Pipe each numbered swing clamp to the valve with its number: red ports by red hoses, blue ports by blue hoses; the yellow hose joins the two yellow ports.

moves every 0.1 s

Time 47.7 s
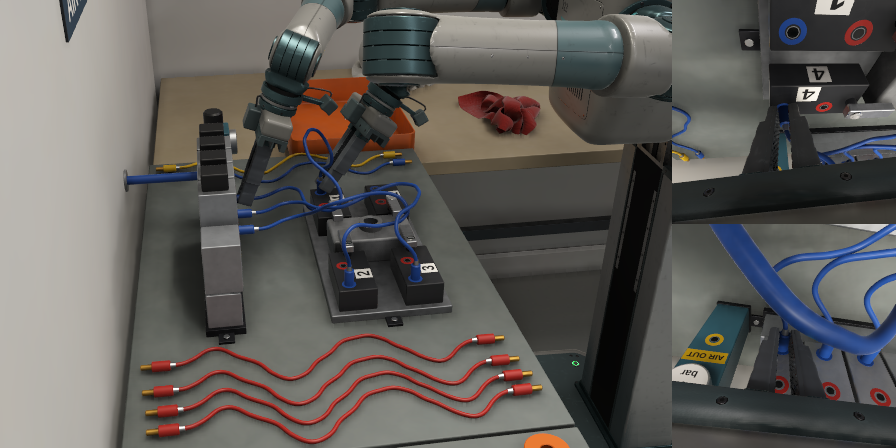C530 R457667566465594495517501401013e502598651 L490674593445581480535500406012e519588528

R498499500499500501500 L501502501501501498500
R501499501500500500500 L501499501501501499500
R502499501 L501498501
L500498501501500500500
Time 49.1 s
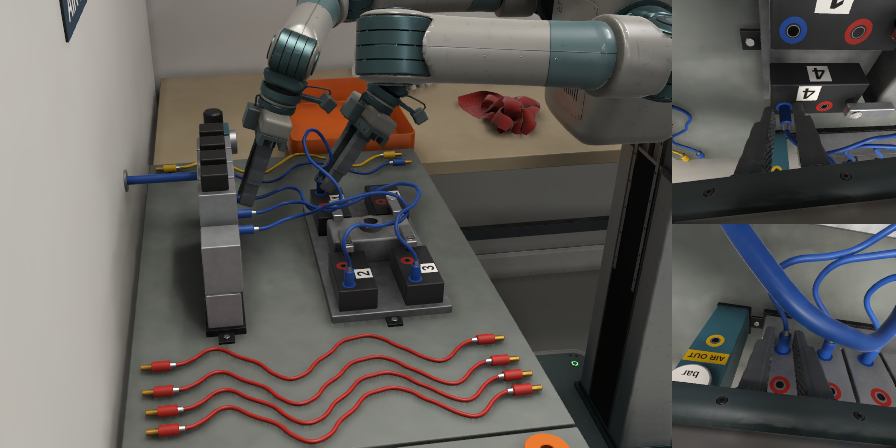C530 R457667567467594495517500401023e502597652 L490673593446581480535501406023e519587528

R503493500 L504494501
R505484501 L508486503
R509469502 L513471505
R511455504 L516457507e504472501
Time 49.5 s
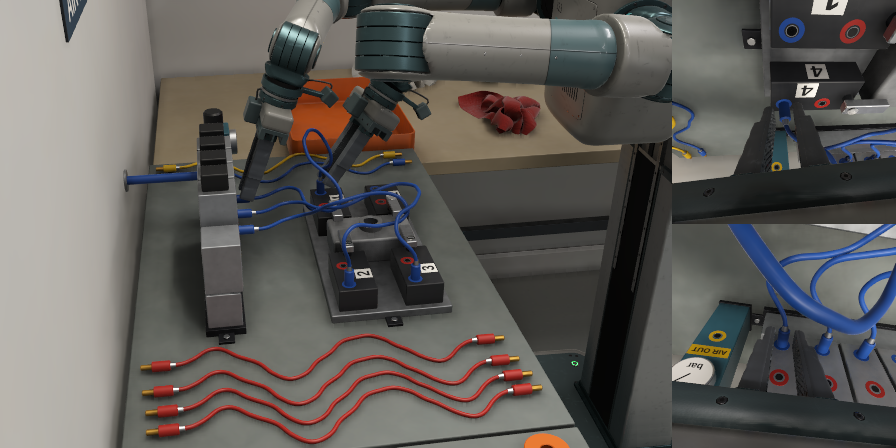C530 R458664566467594494517500401023e502595653 L491671593446582480535501406023e519585528

R508445512 L517445507500500498500e508461498
R504441521500500500503 L518441507501500495504e511458495
R498443534 L524450509503500489500e511466491
R495447544 L531466513505500483500
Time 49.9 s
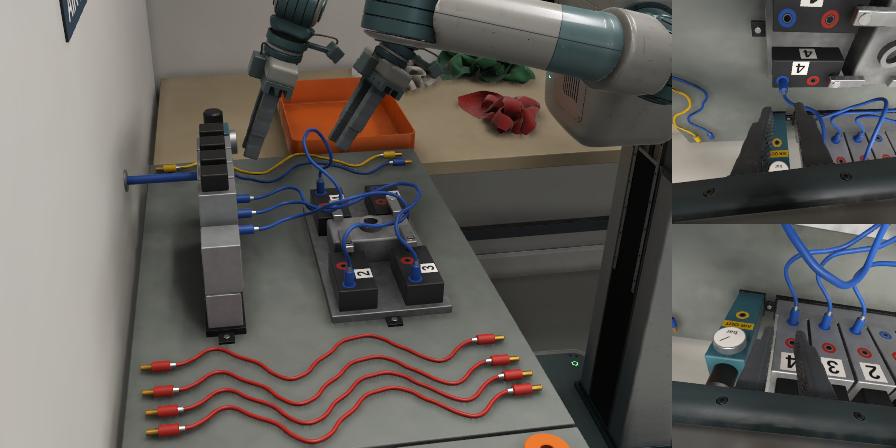C530 R460644572466594494517500401026e502584659 L498651596450584482535500406027e522571528

R492452551500500500500 L534484518507500479500
R490456553500500500503 L533496521507501477503
R485465556 L529504524508501477500
R478477558 L525509526507501477500
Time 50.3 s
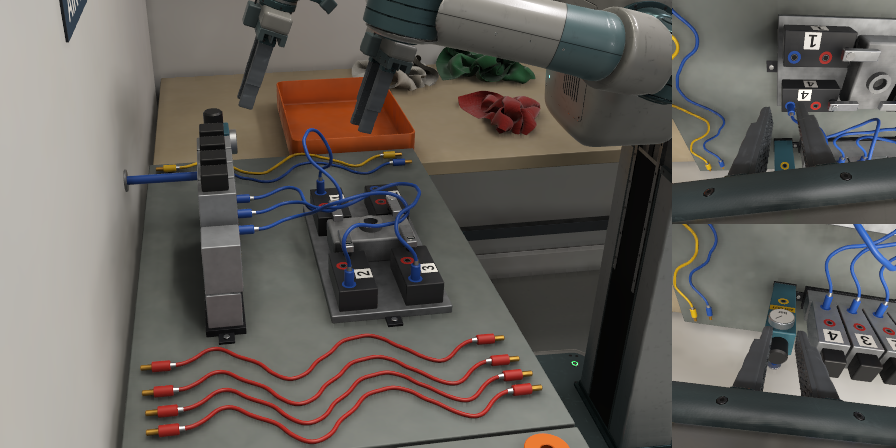C530 R457631587466594494517500401029e502576675 L507647601469594488534499406030e522571526

R471496557 L522512529508500477500
R465512554 L520513531508500477500
R462527548 L518513532508500477500
R461536542 L517514532508501477500
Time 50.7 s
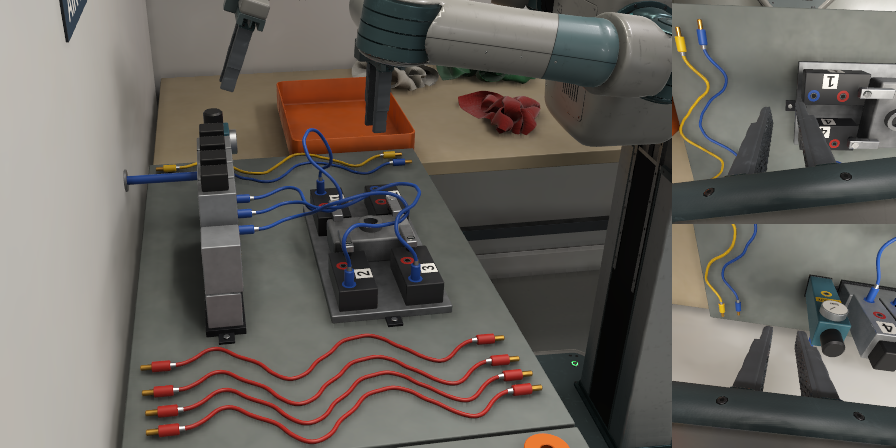C530 R445631608467594494517500401029e503579688 L515652612499600498534499406030e520581529

R462543536 L516514532508501477500
R462547532 L516514532508501477500
R462549530 L515514532508500477500
R462549529 L514514532508500477500
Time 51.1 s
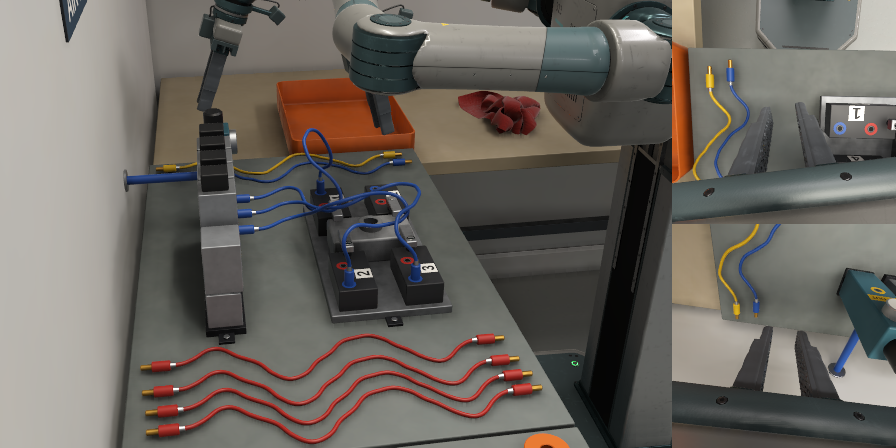C530 R431646620467594494517500401029e502589693 L520657623526596507532498405030e517593535

R463549528 L513514533508500478500
R464550527 L513514533508500478500
R468550524 L513514533508500478500
R474549520 L513513533509500478500
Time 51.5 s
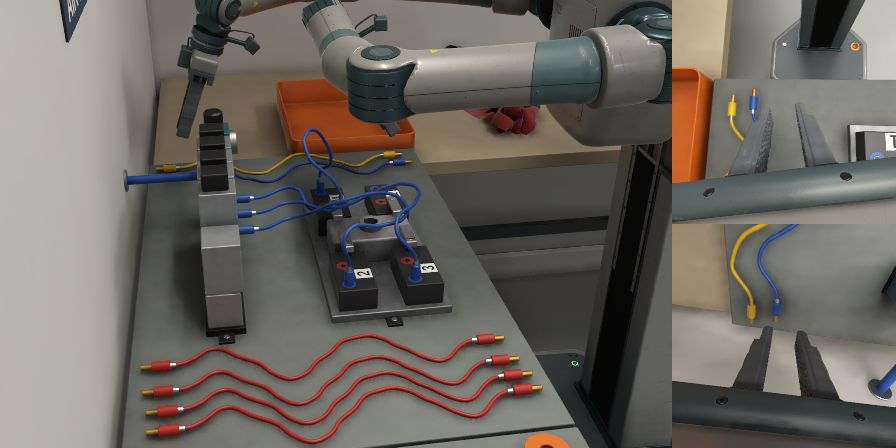C530 R418664629467594494517500401029e502599693 L524662635551585516532498405030e516607543

R484541512 L512513533509500478500e503540532
R493530505 L512513532508500478500
R499516501 L512518530507501479500
L511524527507501481500
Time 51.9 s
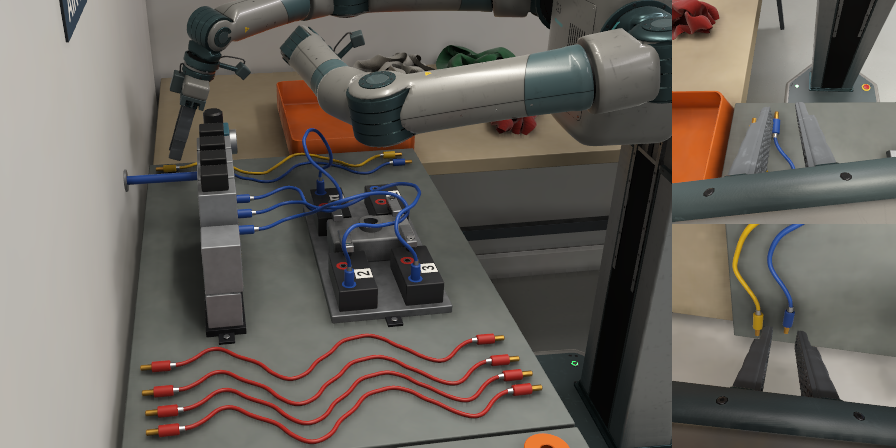C530 R414676632467594494517500401029e502605691 L527667646571567522531499405030e517621554

L507526518505500487500
R502499499 L504523509
L502514501
hold
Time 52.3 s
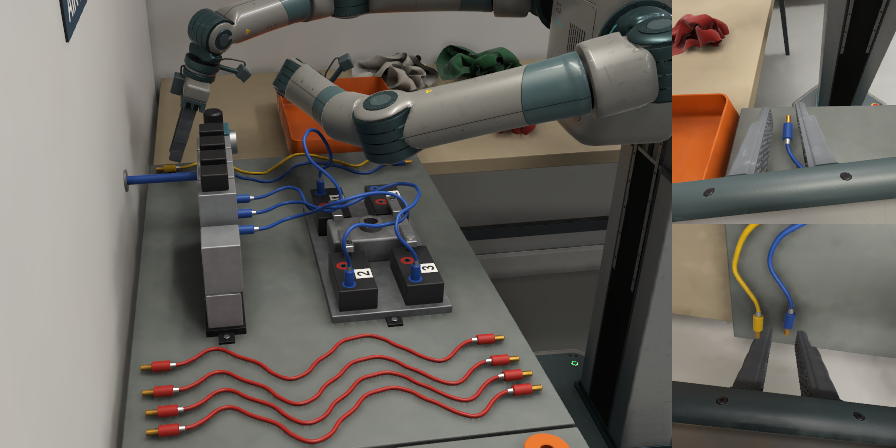C530 R414677633466594494517500401029e502606691 L529675651578557525531500405030e520630561

L501501499
hold
hold
hold
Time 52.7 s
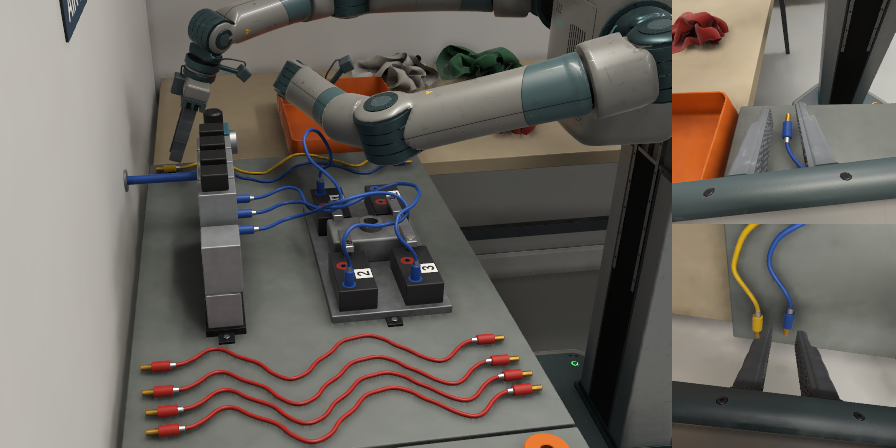C530 R414677632466594494517500401029e502606691 L529676651578557525531500405030e520630561

hold
hold
R502498498 L502499497
hold
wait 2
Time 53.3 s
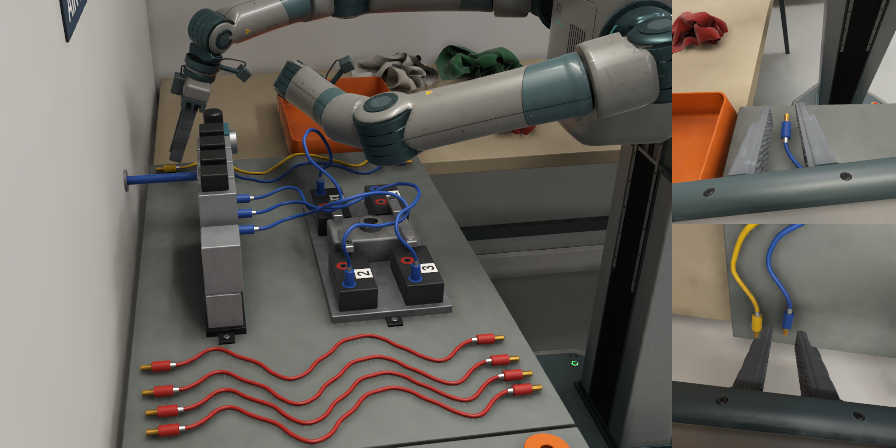C530 R414676632466594494517500401029e502606691 L529676651578557525531500405030e520631560

hold
R501506498500500500495 L501505500500500500494
R501513497 L502513501
R501524496 L503523502
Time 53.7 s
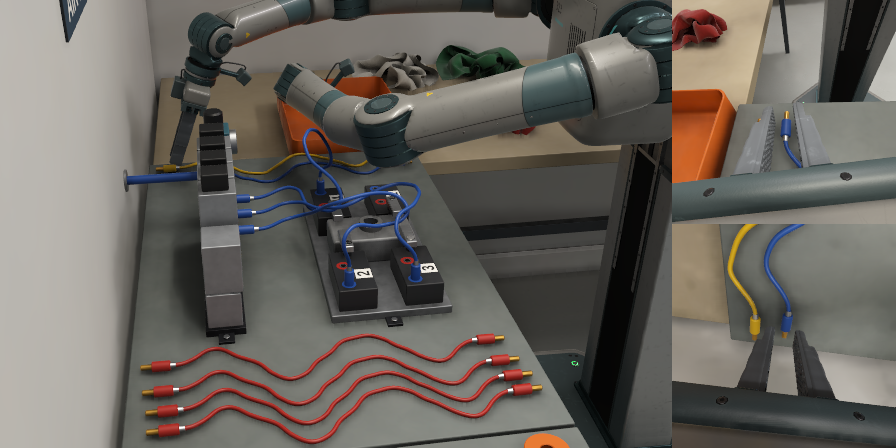C530 R414678632466594494517500401024e502607691 L529677651578557525531500405024e520631561

R500529497 L503528502
R501526497 L502525501
R501519498 L502518500
R501509499
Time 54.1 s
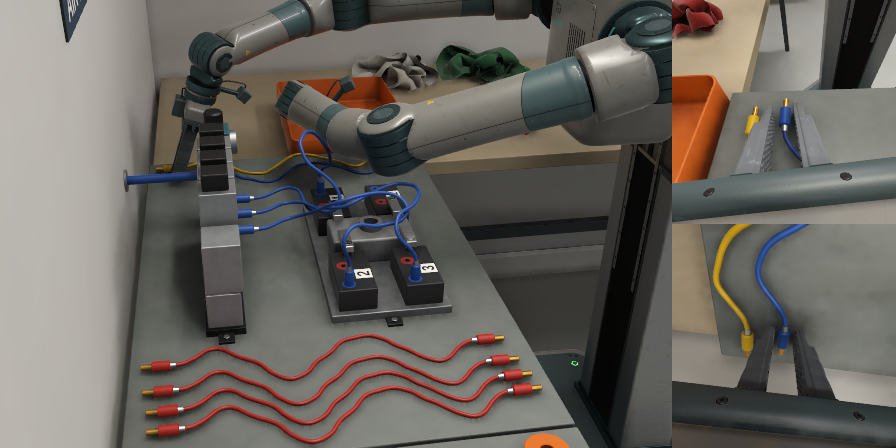C530 R413688631467594494517500401024e502612689 L529686651578557525531500405024e522636563

L501503499
hold
hold
hold
R502499500500500500476 L501500499500500501476
